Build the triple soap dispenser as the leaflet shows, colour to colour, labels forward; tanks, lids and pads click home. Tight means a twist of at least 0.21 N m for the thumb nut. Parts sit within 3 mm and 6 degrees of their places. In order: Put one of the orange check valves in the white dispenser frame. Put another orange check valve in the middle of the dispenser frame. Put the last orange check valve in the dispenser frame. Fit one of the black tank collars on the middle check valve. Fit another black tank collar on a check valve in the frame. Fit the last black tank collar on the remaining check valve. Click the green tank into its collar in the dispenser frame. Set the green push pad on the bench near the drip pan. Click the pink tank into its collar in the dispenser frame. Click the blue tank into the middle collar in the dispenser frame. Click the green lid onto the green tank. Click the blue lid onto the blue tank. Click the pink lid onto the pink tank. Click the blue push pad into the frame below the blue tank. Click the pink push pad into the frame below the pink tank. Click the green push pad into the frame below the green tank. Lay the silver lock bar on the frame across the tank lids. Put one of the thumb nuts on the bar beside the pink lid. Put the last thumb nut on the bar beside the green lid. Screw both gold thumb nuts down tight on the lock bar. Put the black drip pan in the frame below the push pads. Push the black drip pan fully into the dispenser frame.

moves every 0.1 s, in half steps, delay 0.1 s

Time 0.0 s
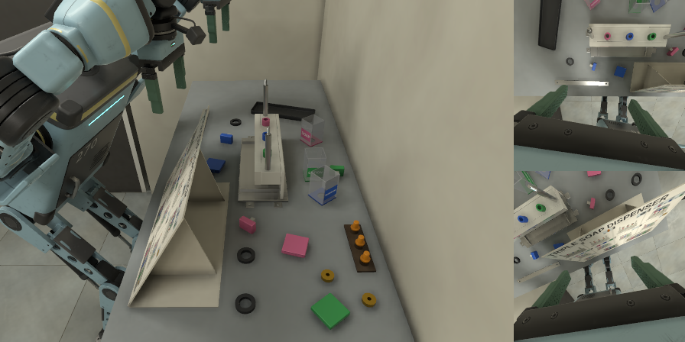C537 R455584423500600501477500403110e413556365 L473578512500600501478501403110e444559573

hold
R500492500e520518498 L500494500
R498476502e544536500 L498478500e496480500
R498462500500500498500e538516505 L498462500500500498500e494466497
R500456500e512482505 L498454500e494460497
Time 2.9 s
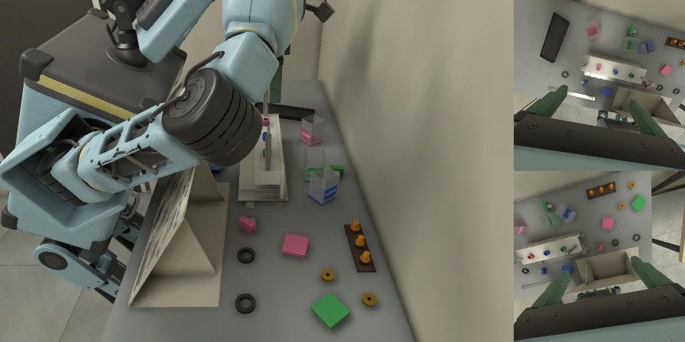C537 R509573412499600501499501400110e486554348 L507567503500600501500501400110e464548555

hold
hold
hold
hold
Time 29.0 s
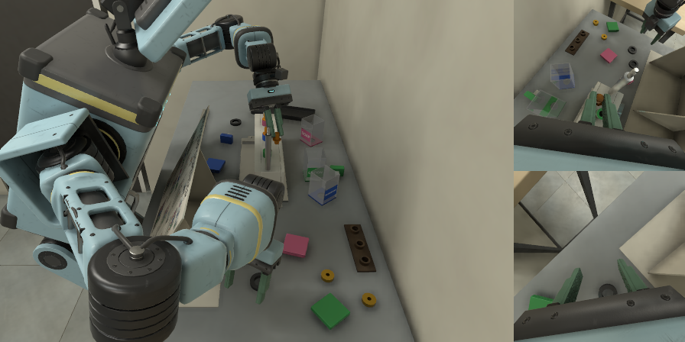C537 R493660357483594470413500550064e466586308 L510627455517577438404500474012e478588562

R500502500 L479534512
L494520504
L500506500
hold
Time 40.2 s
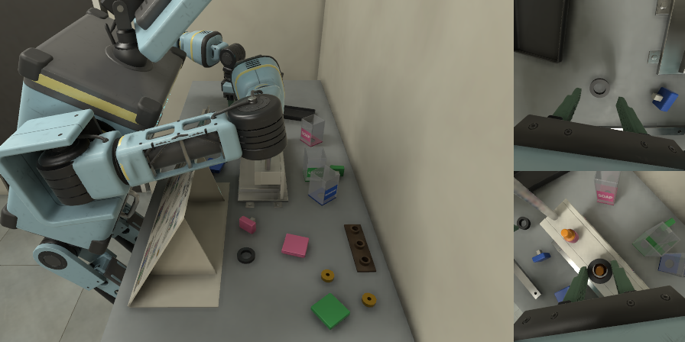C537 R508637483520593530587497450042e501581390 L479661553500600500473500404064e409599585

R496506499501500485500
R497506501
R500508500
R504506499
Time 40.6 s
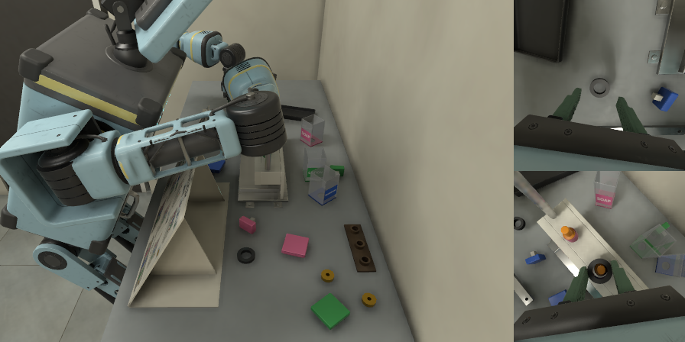C537 R508639483527591530586491450042e500579390 L479661553500600500473500404064e409599585

R507504498
R506504500498500506500
R502504501499500510500
R500506500500500513500
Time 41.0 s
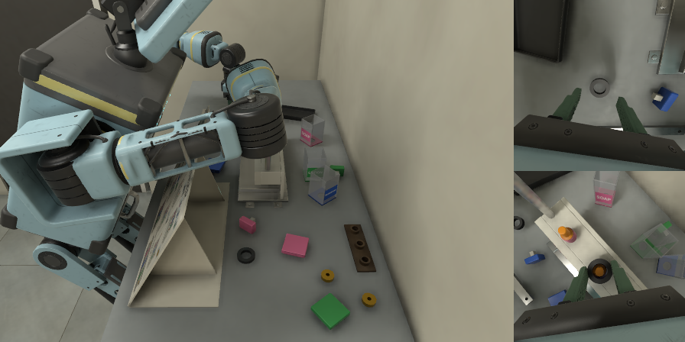C537 R509640483524592530586493450042e501580390 L479661553500600500473500404064e409599585

R500506500501500515500
R500504500
R498502499
hold
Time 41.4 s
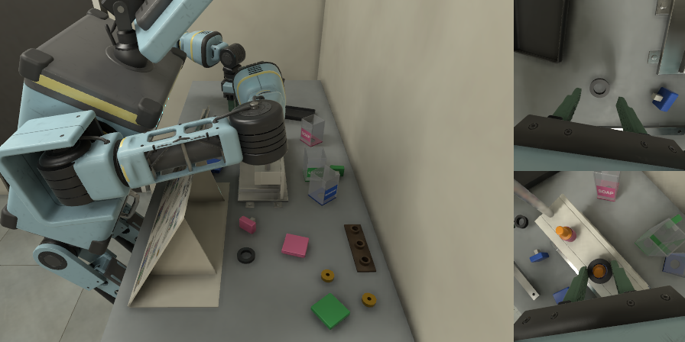C537 R509641483517594530587500450042e501583389 L479661553500600500473500404064e409599585

hold
R500508500
R500514500
R500516500
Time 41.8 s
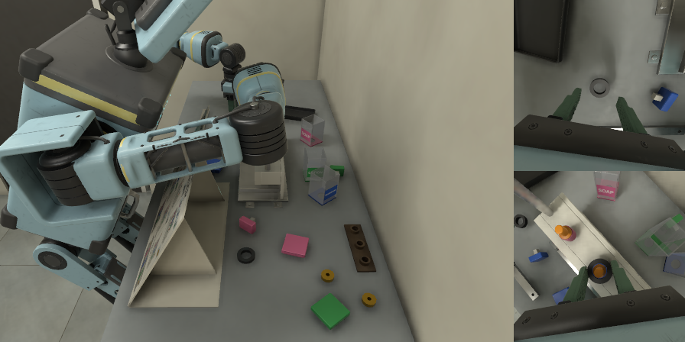C537 R508642483517594530587500450042e501583389 L479661553500600500473500404064e409599585

R500514500
hold
R500502500
hold
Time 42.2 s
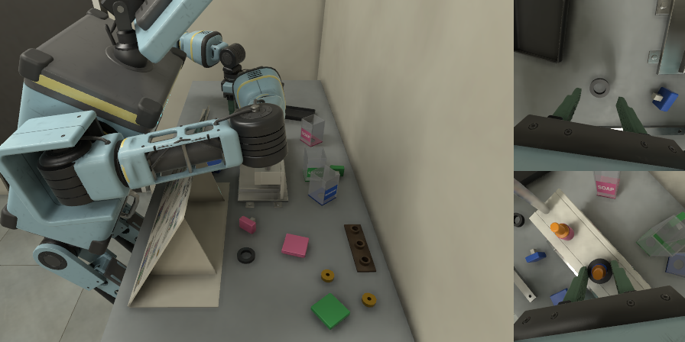C537 R508644483517594530587500450042e501585389 L479661553500600500473500404064e409599585

hold
R500500500500500500514 L500516500
L500532500
L500538500
L500536500
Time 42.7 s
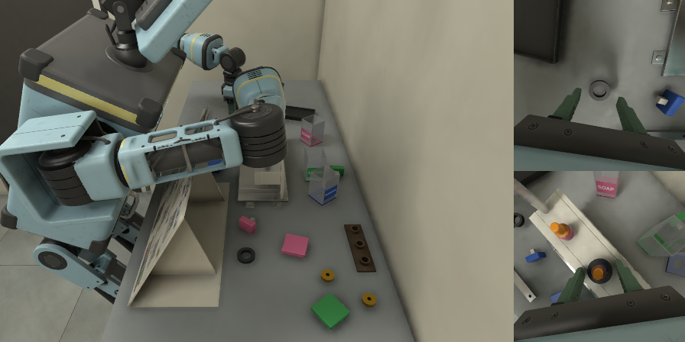C537 R508644483517594530587500450056e501585389 L479665553500600500473500404064e409599586

R500498500 L500532500
R500494500 L500524500500500500469
R500488500 L501514498
R500482500
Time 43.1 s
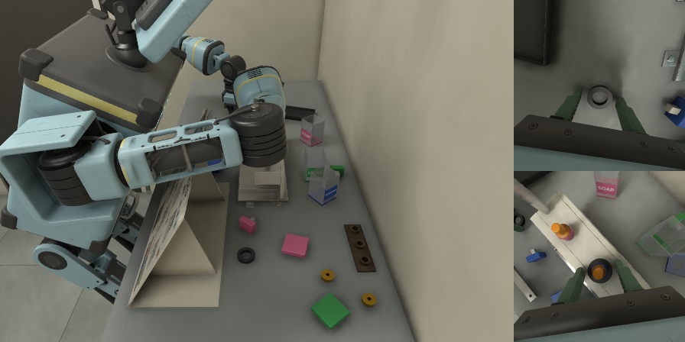C537 R508643483517594530587500450056e501585389 L479672553500600499473499404054e411599586

R501480498 L500500500
R501482498
R500488500
hold
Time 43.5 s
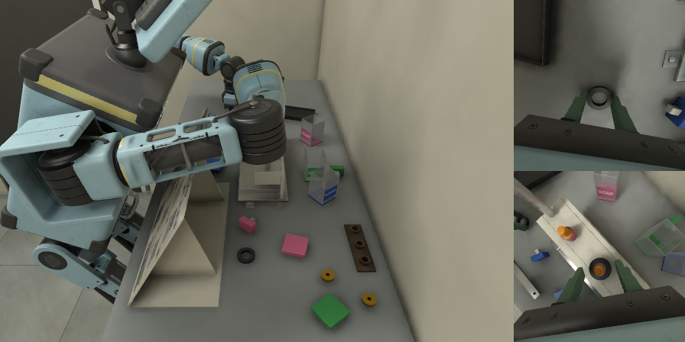C537 R508639482517594530587500450056e501583389 L479672553500600499473499404043e411599586

hold
hold
R500482500 L500482500500502500500
R499460496 L500460500500504500500
R498436487 L499434496500508500500
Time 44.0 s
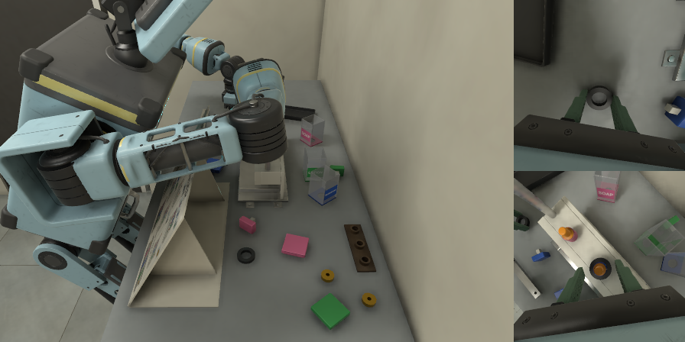C537 R508638482517594530587500450056e501582389 L479670553500600499473499404043e411599586

R497420476 L499416491500512500500
R494416460 L499408485499514502500
R491420444497502501500 L499404477499514502500
R491430430495512503500 L500406466500514500500
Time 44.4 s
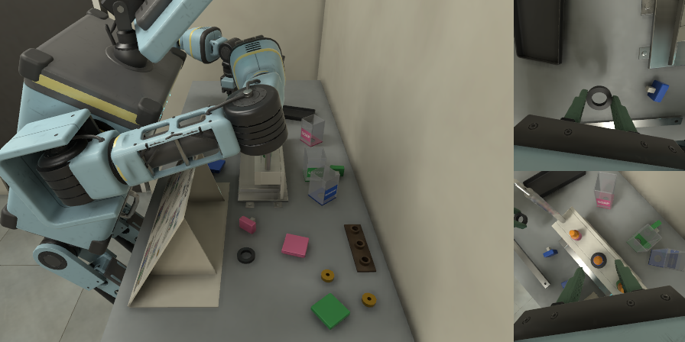C537 R508621477517594530587500450056e500574383 L479653552500600499465500406043e409598586

R490442419494524504509e484452440 L498414455500514500500
R487454410491534508500 L496424440501516503500
R487462403488542511500 L496432427499516502500
R486472401487546513500 L498448415500514500500
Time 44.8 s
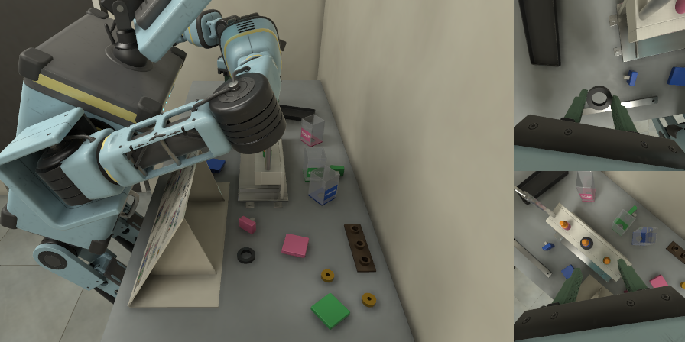C537 R505608460519595523577500436065e496564370 L478634542500600500454500411043e417595586

R485478398489548513500 L500460410500514500500
R485486396491548514500e475482429 L509468406500514500500e597462481
R485494396491546514500e472488426 L522474406497514501500
R483502396491546514500e472498426 L542486415497514501500
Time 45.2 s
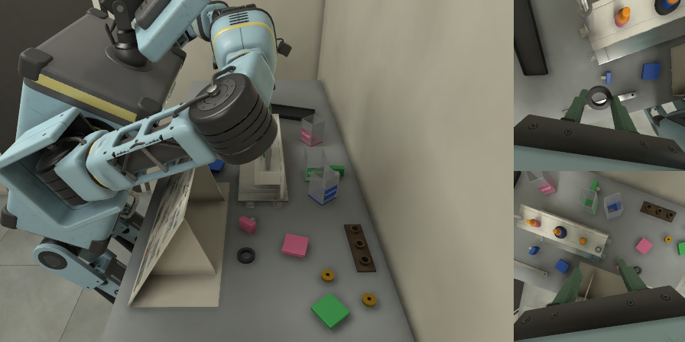C537 R502602437515598510550501413065e492559356 L478624523500600501445501417043e437589584

R483510398493546515500e470508423 L563500430500514500500
R482518400497546516500e467518420 L581514451500516500500
R483530404496546518500e465524419 L588526470498516499500
R484546413499546516500 L581536482498514499500
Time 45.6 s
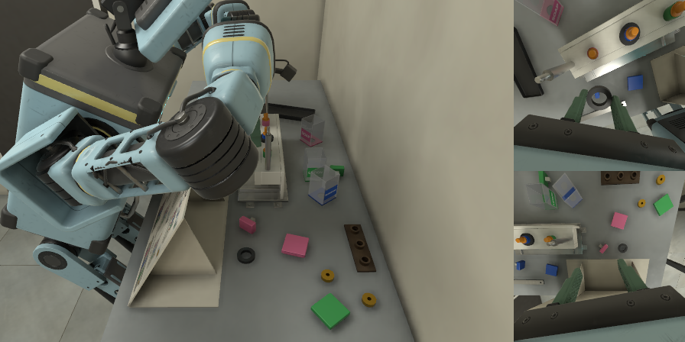C537 R498604414506600502517501401065e484561338 L491623507499600501436500423043e459583575

R485560424499546516500 L569542489501512498500
R488574439501544517500 L544542493501508498500
R490584453503544516500e476550452 L520538498
R490592467504546514500e478546459 L506534502
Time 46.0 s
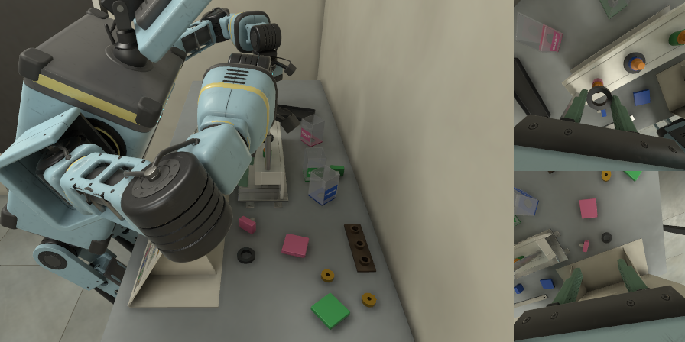C537 R495617397493600502481501402065e478570322 L506632504499600500429500429043e468585570

R492596479505544512500e483550467 L501528503
R497598484503530509500e492552479 L499518502500502500500
R499600489503516505500e498548487 L500506500
R499594496e503542497
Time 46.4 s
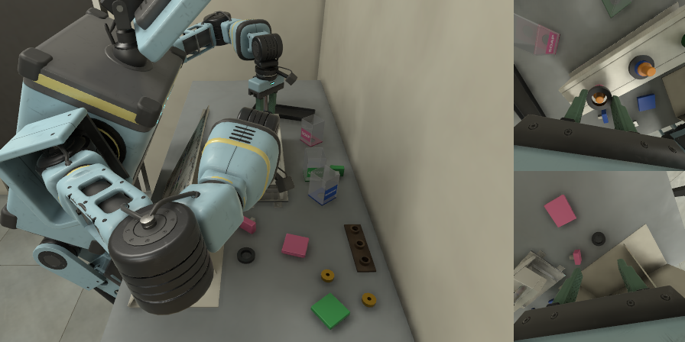C537 R493639391485599508452500412065e474581315 L506638504499600500428500430043e468588570

R499588497e506540500
R500566500500500500500e508530502
R500544500 Le497492501
R500522500
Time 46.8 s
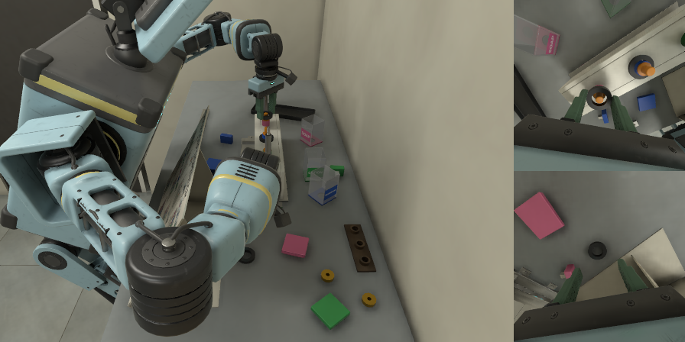C537 R493658391485598509450500413065e475589315 L506638504499600500428500430043e468588570

hold
hold
hold
hold
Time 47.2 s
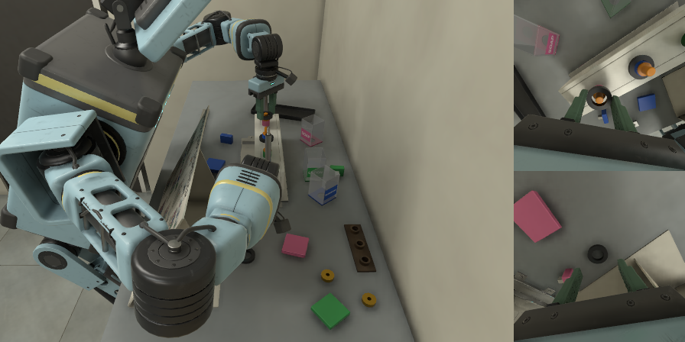C537 R493660391485598509450500413065e475590315 L506638504499600500428500430043e468587570

hold
L500504500500498494500
L498506499501498485500
L496508501501500485500
L497506501500500487500
